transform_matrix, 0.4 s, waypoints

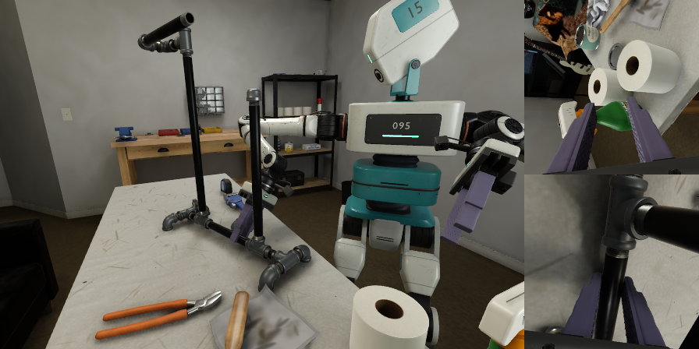R 448 -423 33, 50 -28 -82, 78 -27 56, 26. L 566 73 214, 77 -35 -53, -61 -15 -78, 40. Camera 1054 -62 424, -88 -40 -26, -41 91 -2
right matrix: 0.374 0.783 0.498 0.448 0.924 -0.265 -0.277 -0.423 -0.085 0.563 -0.822 0.033; gripper: 0.026
left matrix: -0.195 -0.609 0.769 0.566 -0.924 -0.147 -0.352 0.073 0.327 -0.779 -0.534 0.214; gripper: 0.040

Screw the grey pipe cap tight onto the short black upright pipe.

right matrix: 0.474 0.748 0.464 0.460 0.875 -0.342 -0.343 -0.588 -0.098 0.569 -0.817 0.032; gripper: 0.000
left matrix: -0.195 -0.609 0.769 0.567 -0.925 -0.146 -0.350 0.073 0.326 -0.779 -0.535 0.214
